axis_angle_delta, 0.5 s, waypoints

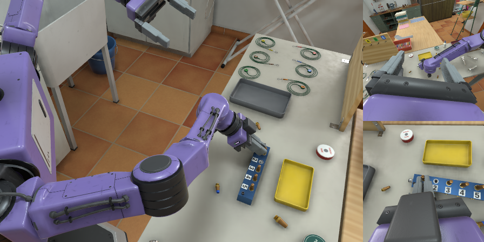R 699 -104 52, 68 -29 -67, -39 -92 0, 8. L 492 61 393, 61 -72 -32, -79 -52 -32, 94. Camera 291 -603 786, 21 66 -72, 96 -29 1

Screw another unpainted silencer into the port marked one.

right position: 0.2 0.1 0.3; rotation: 0.05 0.00 -1.00 10.6; gripper: 0.6
left position: 0.1 -0.1 0.0; rotation: 0.14 0.64 0.76 0.1
